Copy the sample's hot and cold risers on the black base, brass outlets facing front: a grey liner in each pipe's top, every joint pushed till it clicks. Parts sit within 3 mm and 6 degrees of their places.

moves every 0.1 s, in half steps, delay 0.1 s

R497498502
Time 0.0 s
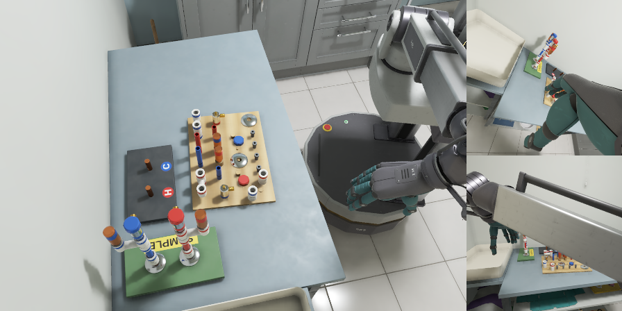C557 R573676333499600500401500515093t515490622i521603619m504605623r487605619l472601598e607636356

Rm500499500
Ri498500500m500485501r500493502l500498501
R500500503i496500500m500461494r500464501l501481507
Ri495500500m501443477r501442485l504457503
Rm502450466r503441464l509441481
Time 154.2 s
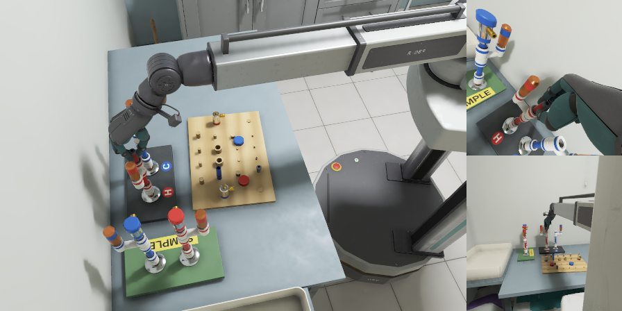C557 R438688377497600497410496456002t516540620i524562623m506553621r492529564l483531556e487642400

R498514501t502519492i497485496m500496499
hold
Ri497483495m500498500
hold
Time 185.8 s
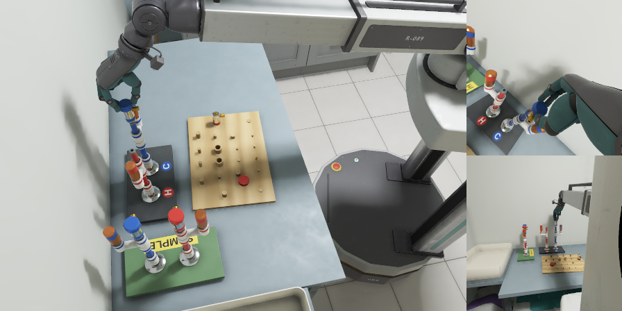C557 R434667399503600499405502468024t515528622i525567623m506566622r492529564l483531556e483622416

hold
R501502502
Rt506533485i497482495
hold
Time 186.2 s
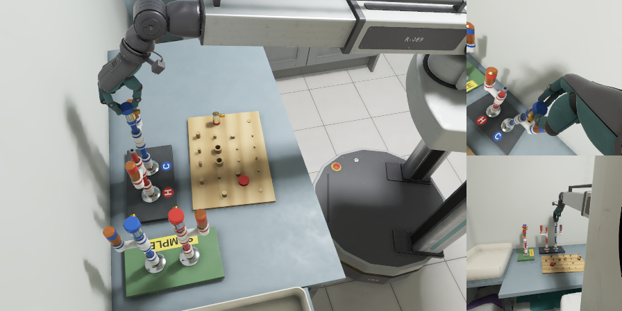C557 R434669399503600499405502468024t515528622i525567623m506566622r492529564l483531556e483623416

R500498503
hold
hold
R500500503
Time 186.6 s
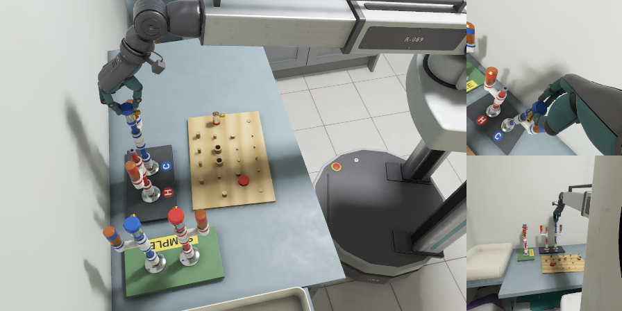C557 R434669399503600499405502468024t517528622i524568623m506566622r492529564l483531556e483623416

R500508503498502501500
R500520503
R500524503
R500524503t503533485m499485494
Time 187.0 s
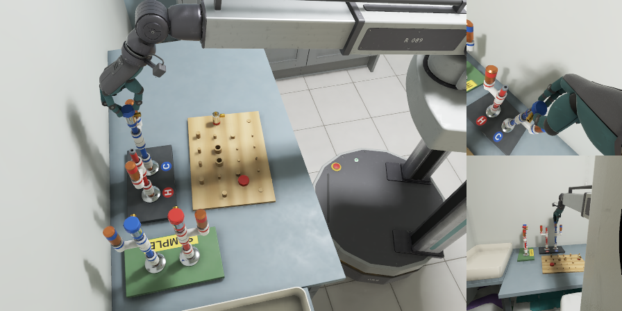C557 R434673399502600498405501469024t517528622i524568623m506566622r492529564l483531556e483626416

R500518503
R500514503
R501514502
R501516502
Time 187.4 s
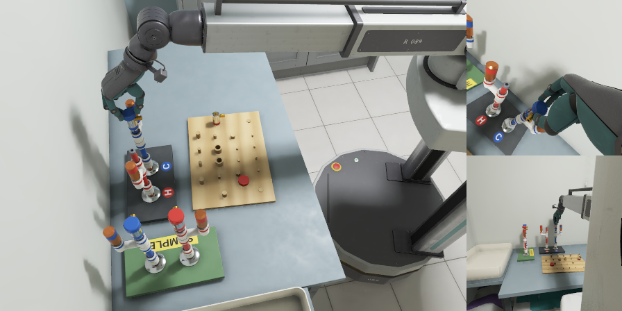C557 R434675399502600498405501469023t517528622i524568623m505565622r492529564l483531556e483629416

Rt502532486i497481495
R497514502500500497500
R497516502
hold
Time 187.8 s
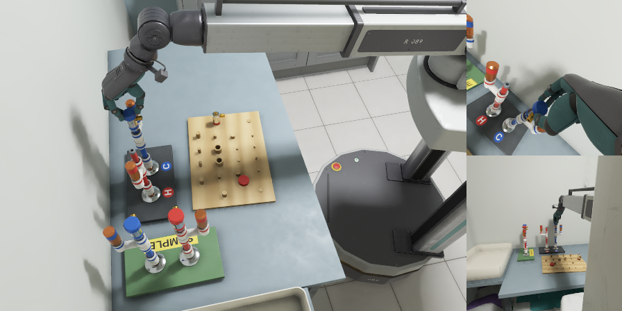C557 R434675399502600498405501469023t516528622i524568623m505565622r492529564l483531556e483629416

hold
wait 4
Rt501532486m501486494
hold
hold
